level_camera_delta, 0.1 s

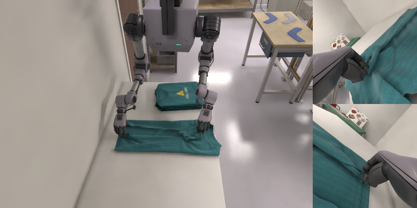R -275 1036 861, -2 96 -27, -5 -27 -96, 0, tips 16 44 122, 22 59 127, 5 58 126, -11 52 123, -29 51 109. L 216 1026 869, -11 96 -25, 40 28 87, 0, tips 13 -47 120, 21 -55 125, 5 -56 125, -11 -51 122, -29 -52 109. Base. Camera 1868, -4 67 74, 100 6 0

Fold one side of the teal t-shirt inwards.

R500500502501500500500t506535478i498472486m500486492r500499499l500500500 L500501503501499500500t508469479i498522489m500512494r500499500l500500500
